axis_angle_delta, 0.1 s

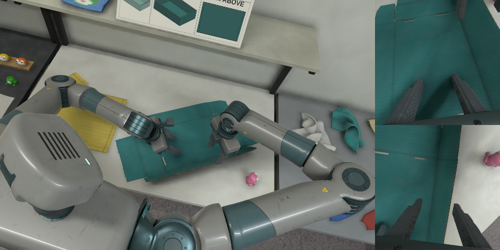R 458 -309 844, 0 0 -100, -80 -60 -1, 65. L 473 -154 780, 34 -47 -81, -82 -58 0, 61. Base. Camera -39 -209 1745, 54 3 -84, 28 -95 14

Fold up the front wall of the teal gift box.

right position: 0.0 0.0 -2.0; rotation: -0.62 0.50 0.60 0.6
left position: 0.5 0.0 -0.1; rotation: 0.24 0.37 0.90 1.4; gripper: 6.0
base: 0.0 0.0 0.0
